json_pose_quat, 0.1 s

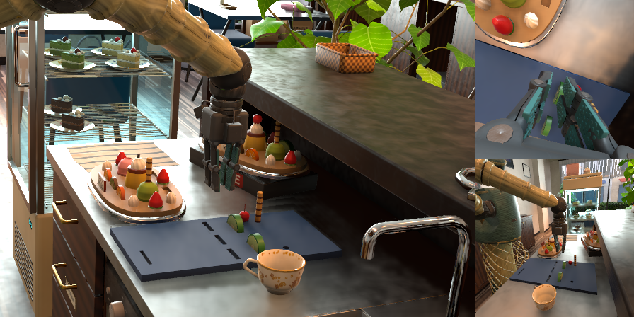R 764 -198 107, -1 1 -100, 96 26 0, 20. Base. Camera 466 -1687 657, 21 93 -31, 98 -19 8
{"arm": {"position": [0.764, -0.198, 0.107], "rotation": [0.005, -0.606, -0.795, -0.002], "gripper": 0.020}, "base": [0.000, 0.000, 0.000]}

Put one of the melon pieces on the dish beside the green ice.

{"arm": {"position": [0.789, -0.228, 0.089], "rotation": [-0.001, -0.620, -0.785, 0.001]}}
